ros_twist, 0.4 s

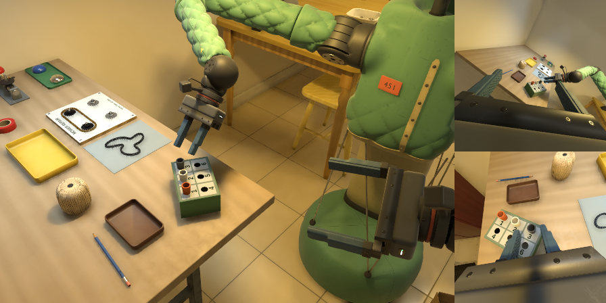R 691 -376 116, 69 -2 -72, -3 -100 0, 40. L 830 45 310, 19 -97 -15, -93 -23 27, 110. Camera 1217 155 699, -62 -47 -63, -60 80 0

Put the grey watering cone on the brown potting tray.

right_twist: {linear: {x: 0.031, y: -0.001, z: -0.073}, angular: {x: 0.00, y: 0.00, z: 0.00}}
right_gripper: {position: 0.040}
left_twist: {linear: {x: 0.001, y: 0.000, z: -0.001}, angular: {x: 0.00, y: 0.00, z: 0.00}}
left_gripper: {position: 0.110}
